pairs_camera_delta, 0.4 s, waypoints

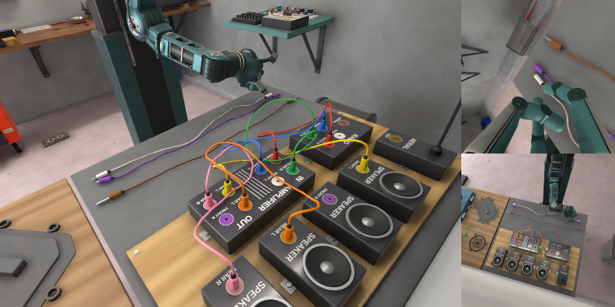R 104 -229 897, 50 29 82, -47 88 -2, 27, tips 0 29 106, 16 9 152, -16 9 153. Base. Camera 436, -8 -79 -61

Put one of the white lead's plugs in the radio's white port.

position x=+26 y=+16 z=+47 rotation rx=+0.6 ry=+6.3 rz=+5.1 grip=-1 index index_x=+0 index_y=+0 index_z=+0 middle middle_x=-1 middle_y=+0 middle_z=+0 | base forward=+0 left=+0 turn_left=+0.0
